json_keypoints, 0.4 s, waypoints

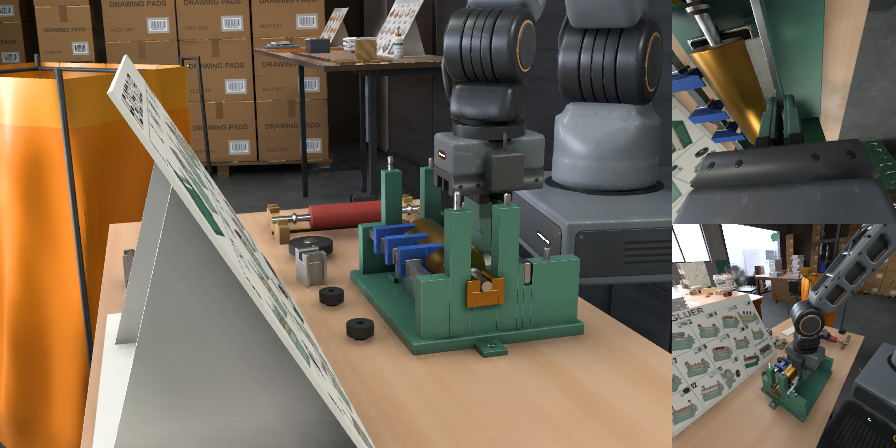R 296 295 77, -1 -3 -100, -98 -17 1, 6. Base. Camera 490 1069 297, -5 -97 -25, -100 6 -3
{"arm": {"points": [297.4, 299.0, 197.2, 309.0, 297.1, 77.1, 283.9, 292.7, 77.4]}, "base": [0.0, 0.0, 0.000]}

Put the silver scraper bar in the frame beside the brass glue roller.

{"arm": {"points": [297.3, 299.2, 194.6, 316.3, 298.4, 74.4, 276.4, 291.4, 75.0]}, "base": [0.2, 0.0, -0.001]}
